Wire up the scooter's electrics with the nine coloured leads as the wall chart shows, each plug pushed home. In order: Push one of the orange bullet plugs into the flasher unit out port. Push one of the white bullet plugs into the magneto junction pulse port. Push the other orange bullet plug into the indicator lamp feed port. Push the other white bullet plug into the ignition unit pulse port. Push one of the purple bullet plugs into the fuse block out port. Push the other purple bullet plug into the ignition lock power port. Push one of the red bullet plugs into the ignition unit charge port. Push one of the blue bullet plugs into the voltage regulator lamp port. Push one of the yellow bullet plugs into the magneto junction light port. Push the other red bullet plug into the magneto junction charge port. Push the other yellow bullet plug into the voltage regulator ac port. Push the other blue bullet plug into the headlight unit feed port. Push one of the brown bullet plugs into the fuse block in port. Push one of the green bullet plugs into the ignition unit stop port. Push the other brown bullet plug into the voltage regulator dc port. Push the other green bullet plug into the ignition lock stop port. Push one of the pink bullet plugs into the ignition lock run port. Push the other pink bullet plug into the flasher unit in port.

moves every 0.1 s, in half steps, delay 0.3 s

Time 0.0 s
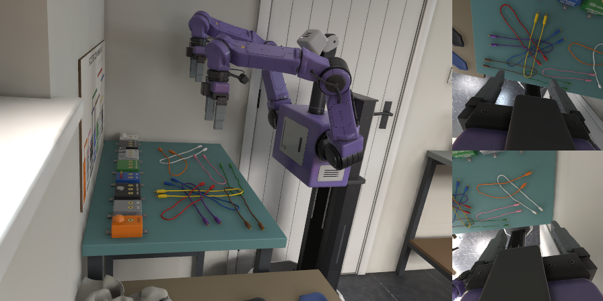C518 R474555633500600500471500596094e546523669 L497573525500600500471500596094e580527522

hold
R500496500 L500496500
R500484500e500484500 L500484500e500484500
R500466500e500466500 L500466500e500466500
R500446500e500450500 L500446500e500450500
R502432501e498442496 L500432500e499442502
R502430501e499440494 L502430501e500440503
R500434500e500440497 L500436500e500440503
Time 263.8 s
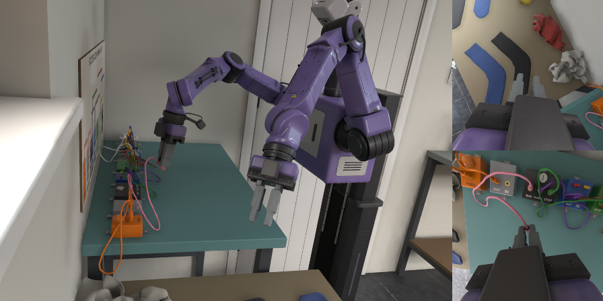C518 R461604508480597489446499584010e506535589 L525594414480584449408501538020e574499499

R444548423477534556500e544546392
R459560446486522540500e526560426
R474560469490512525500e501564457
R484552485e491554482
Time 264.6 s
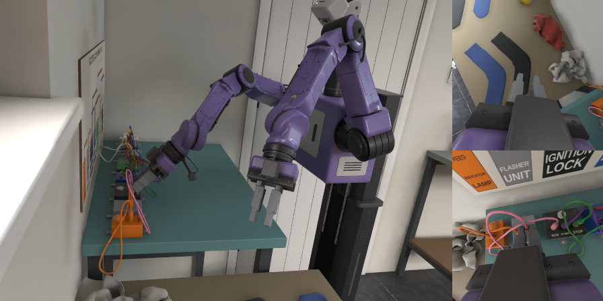C518 R446616487432572484477500597010e515543567 L525594414480584449408501538020e574499499

R500502500
hold
hold
R500504500
R500510500e493512505
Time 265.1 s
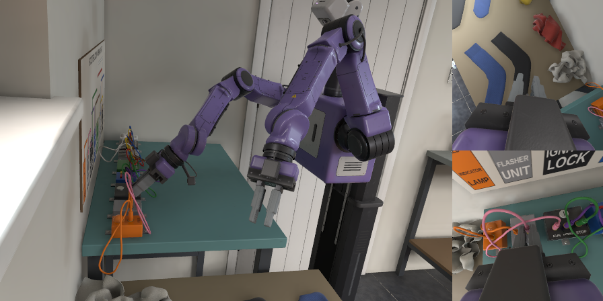C518 R445618486432571484477500597010e514546566 L525594414480584449408501538020e574499499

R500514500e492516504
R499520502e489522504
R499522502e492520504
R500528500
R500532500
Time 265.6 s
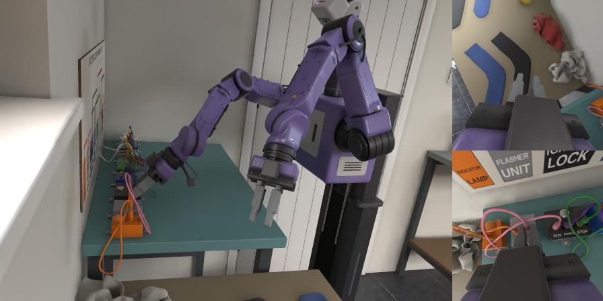C518 R445619486432572484477500597010e513547567 L525594414480584450408501538020e574499499

R500538500
R500536500
hold
hold
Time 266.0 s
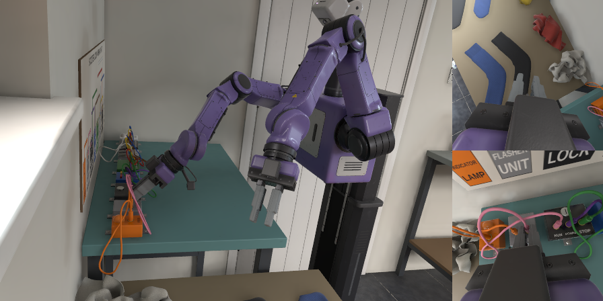C518 R445622486431571484477500597010e512550567 L525594414480584449408500538020e574499499

hold
R500514500
R500504500
R500502500
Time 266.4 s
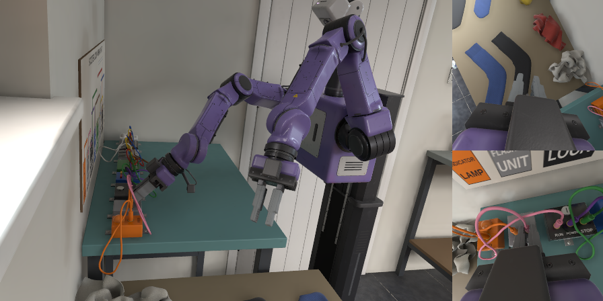C518 R445623486430569483477500597010e512551566 L526594414479584449408500538020e574499498

hold
hold
R500502500500500500510
R500502500500500500506
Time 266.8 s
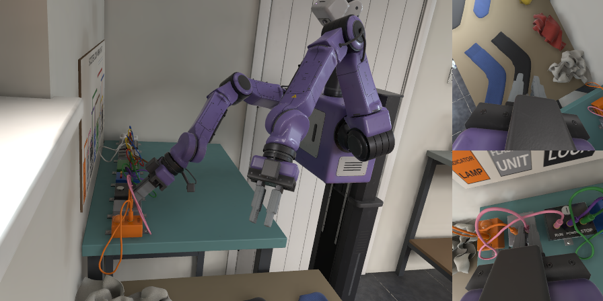C518 R445623486431571484477500597010e512550566 L525594414480584450408501538020e574499499

hold
hold
hold
hold
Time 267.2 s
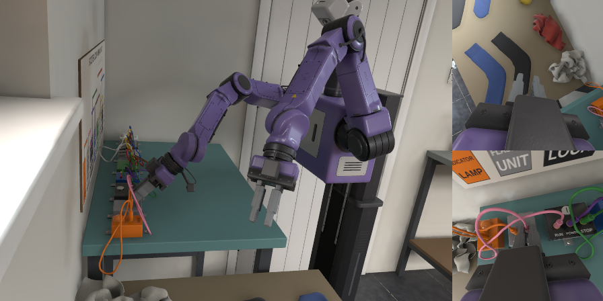C518 R445623486431571484477500597010e512550566 L525594414480584449408501538020e574499499

R502498501
R515484504
R531468510
R552444519
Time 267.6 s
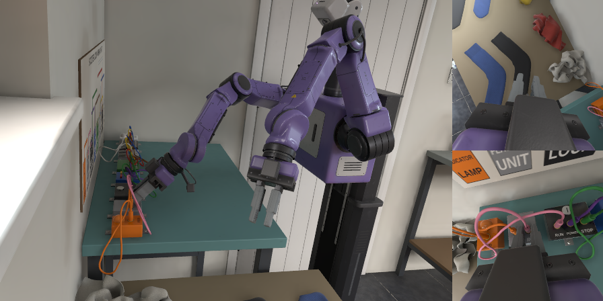C518 R445623486432571484477500597016e512550566 L525594414480584450408501538020e574499499

R567428531e510408539
R573422556e510394557
R572426582501502498505e511390576
R558440609e510394593
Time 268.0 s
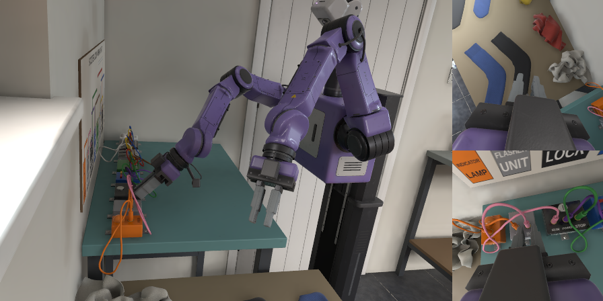C518 R450618488431571484477500597016e513545568 L525594414480584450408501538020e574499499

R543456628e508408604
R525474641
R514486648
R508492648e505452620
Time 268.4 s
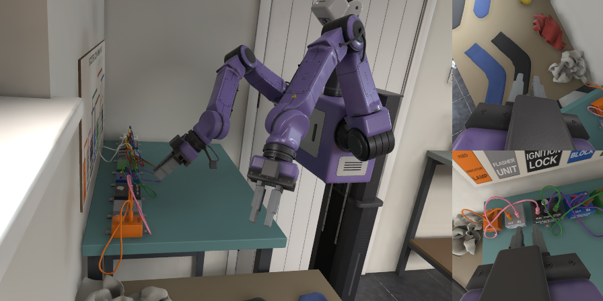C518 R460607500431571484477500597021e514528578 L525594414480584450408501538020e574499498

R504494650
R504496650501500496500
R504496650
R504498650e521488639
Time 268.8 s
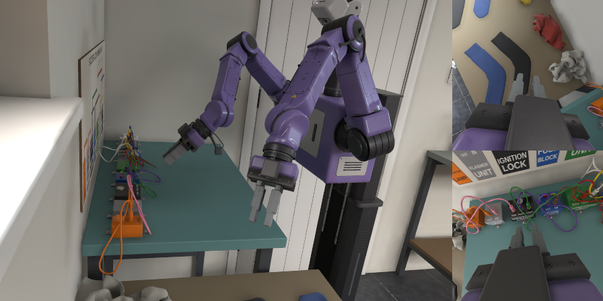C518 R463604522431571484477500597021e516517595 L525594414480584450408501538020e574499498

R504498647e527498641
R505498640e533508637
R503498629e537514628
R504500606e537516607
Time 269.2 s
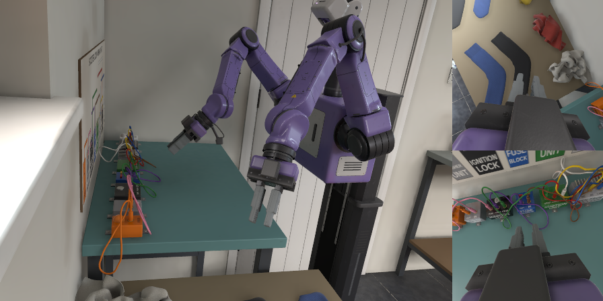C518 R463603545433572484477500597021e518513616 L525594414480584450408501538020e574499498

R503500582501502498535e531516582
R502500551
hold
hold
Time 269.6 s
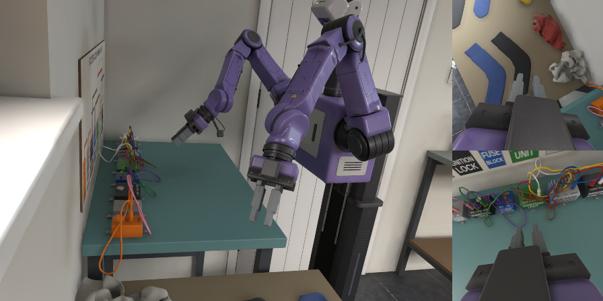C518 R464603565433572483477501597022e523515637 L525594414480584450408501538020e574499498

R499500504
hold
hold
hold
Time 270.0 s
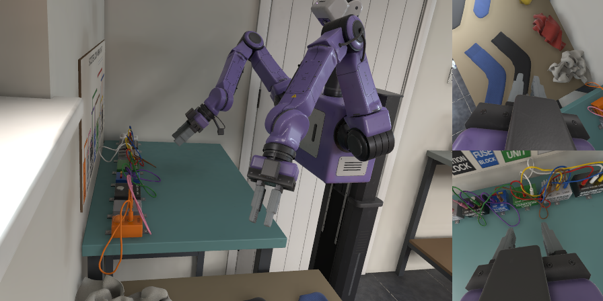C518 R464603569433573484477500597056e526516643 L525594414480584450408501538020e574499499

hold
hold
R500500500500500500538
hold
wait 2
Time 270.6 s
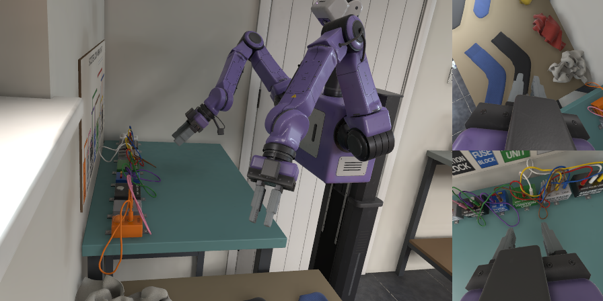C518 R464603570433573485477500597056e526516643 L525594414480584449408501538020e574499499

hold
hold
hold
hold
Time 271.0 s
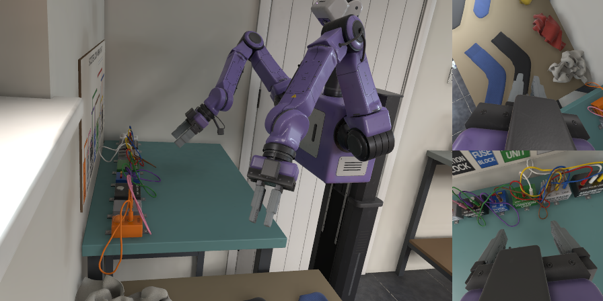C518 R464603570433573485477500597094e526516643 L525594414480584449408501538020e574499499

hold
hold
hold
hold
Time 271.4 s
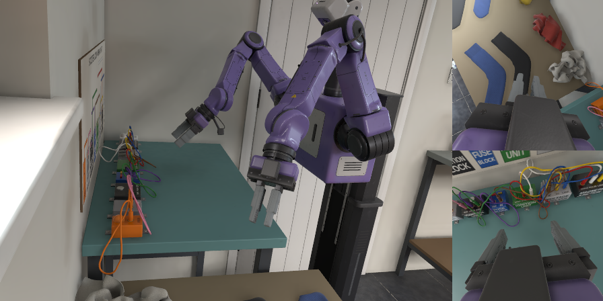C518 R464603570433573485477500597094e526516643 L525594414480584449408501538020e574499499

hold
hold
hold
hold
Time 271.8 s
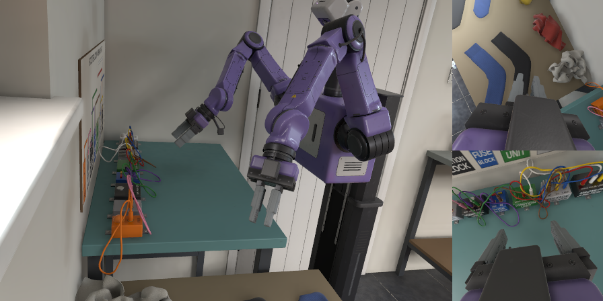C518 R464603570433573485477500597094e526516643 L525594414480584449408501538020e574499499

done
